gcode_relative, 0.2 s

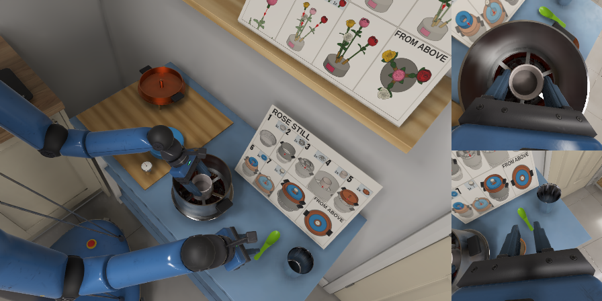R 612 -340 185, 69 1 -72, 1 -100 0, 30. L 577 -77 119, 40 -41 -82, -72 -69 0, 67. Base. Camera 389 -522 1050, 28 47 -83, 90 -42 6

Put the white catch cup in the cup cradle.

T2 G91 G1 X0.8 Y-0.4 Z-0.6 A0.0 B0.0 C0.0 S79.6
